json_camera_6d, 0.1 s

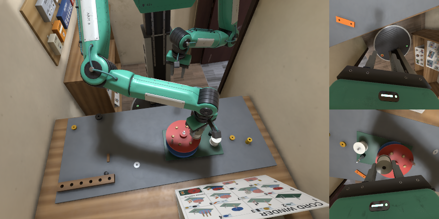R 137 90 751, 0 55 83, -86 43 -29, 44. L 66 -184 928, 0 56 83, -94 -28 19, 44. Base. Camera 851, 0 -56 -83
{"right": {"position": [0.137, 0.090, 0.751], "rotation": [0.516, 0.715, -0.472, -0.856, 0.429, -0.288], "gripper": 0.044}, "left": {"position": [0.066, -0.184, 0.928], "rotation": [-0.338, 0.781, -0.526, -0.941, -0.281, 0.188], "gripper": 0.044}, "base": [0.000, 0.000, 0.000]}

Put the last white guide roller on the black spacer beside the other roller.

{"right": {"position": [0.181, 0.073, 0.774], "rotation": [0.517, 0.713, -0.474, -0.856, 0.430, -0.287], "gripper": 0.032}, "left": {"position": [0.066, -0.184, 0.928], "rotation": [-0.338, 0.780, -0.526, -0.941, -0.281, 0.188], "gripper": 0.044}, "base": [0.000, 0.000, 0.000]}
